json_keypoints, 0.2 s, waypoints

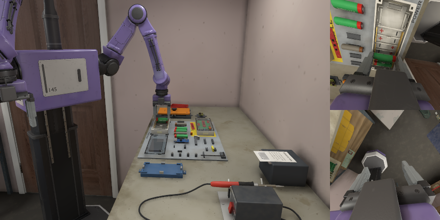R 415 -280 229, 0 0 -100, 0 -100 0, 94. L 268 444 61, 0 0 -100, -77 -64 0, 64. Base. Camera 1125 -410 439, -67 69 -27, 72 70 -1
{"right": {"points": [414.5, -280.5, 349.3, 414.5, -223.5, 229.3, 414.5, -337.5, 229.3]}, "left": {"points": [268.2, 443.4, 181.1, 236.0, 416.8, 61.1, 300.4, 470.2, 61.1]}, "base": [0.0, 0.0, 0.000]}

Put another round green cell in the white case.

{"right": {"points": [415.2, -280.1, 349.1, 415.2, -223.1, 229.0, 415.2, -337.1, 229.1]}, "left": {"points": [266.8, 443.8, 168.6, 236.7, 419.1, 48.6, 296.5, 468.9, 48.6]}}
